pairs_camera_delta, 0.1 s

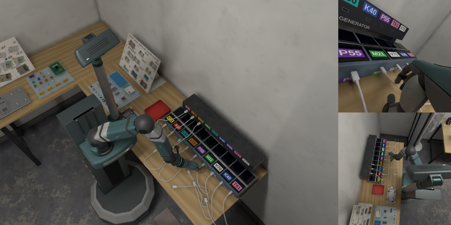R 158 358 1771, 24 43 87, 92 19 -34, 17, tips 17 25 107, 17 70 108, 7 44 74. Base. Camera 1703, -3 -57 -82

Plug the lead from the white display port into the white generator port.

position x=-16 y=+10 z=+0 rotation rx=-12.5 ry=-10.9 rz=-7.2 grip=+1 thumb thumb_x=+0 thumb_y=+0 thumb_z=+1 index index_x=+0 index_y=+0 index_z=+0 middle middle_x=+0 middle_y=+0 middle_z=+0
